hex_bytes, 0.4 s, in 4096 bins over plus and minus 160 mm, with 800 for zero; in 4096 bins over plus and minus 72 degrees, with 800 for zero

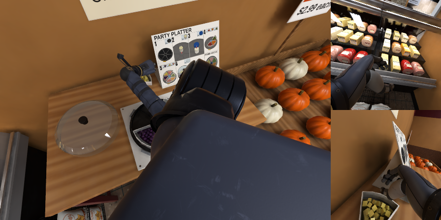R -103 594 668, 0 82 58, 82 -33 47, 12, tips 16 33 124, 24 60 125, 6 60 125, -10 40 66, -21 39 60. L -556 484 -240, -52 64 57, 74 0 68, 52, tips 15 -13 124, 24 -80 125, 6 -80 125, -10 -40 66, -22 -39 60. Base. Head -68 58. Camera 1529, 0 85 52, 100 0 0

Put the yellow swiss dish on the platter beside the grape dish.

75378B92380A7F580FDFC800800800800800800800800800800800800800800800800800800800800800751800800800800800800800800800800800800800800800800800800800800
